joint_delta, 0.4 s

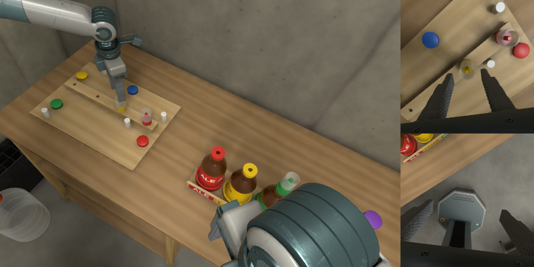R joints 104 18 -80 117 -72 96 -79, 442 -4 388, 0 0 -100, 0 -100 0, 128. L joints 67 97 -87 106 87 -70 19, 372 650 129, 0 0 -100, 16 -99 0, 52. Torso joints 800. Base. Camera 334 -5 848, 28 48 -83, 92 -37 10

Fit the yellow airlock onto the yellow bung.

L475484475483489548502500 B500500500
